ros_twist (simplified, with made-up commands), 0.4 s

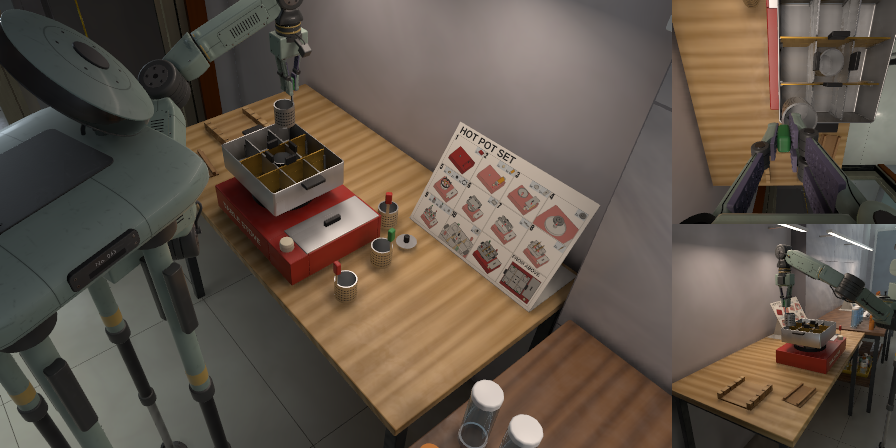R 757 75 332, 0 1 -100, -94 33 1, 13. Base. Camera -291 -768 1080, 61 41 -68, 56 -83 0

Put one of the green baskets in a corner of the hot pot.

twist: {linear: {x: -0.004, y: -0.005, z: -0.005}, angular: {x: -0.01, y: -0.01, z: 0.01}}
gripper: {position: 0.000}
cmd_vel: {linear: {x: 0.000, y: 0.000}, angular: {z: 0.000}}
